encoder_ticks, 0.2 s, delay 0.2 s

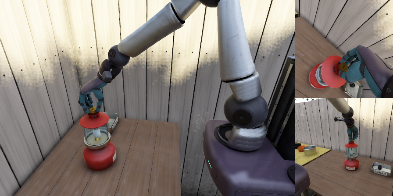R joints 29 24 14 102 24 22 -44, 575 -98 1093, 0 0 -100, 99 11 0, 21, tips 12 30 124, 21 66 125, 3 68 125, -13 61 122, -27 62 110. Torso joints 768. Base. Camera 312 483 1457, 8 -88 -46, -100 -9 1
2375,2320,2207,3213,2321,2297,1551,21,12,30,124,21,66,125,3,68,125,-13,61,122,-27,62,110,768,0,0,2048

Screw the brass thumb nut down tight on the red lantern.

1924,2318,1776,3236,2002,2255,2289,6,20,62,110,20,47,119,4,56,121,-13,61,122,-27,63,110,769,0,0,2048
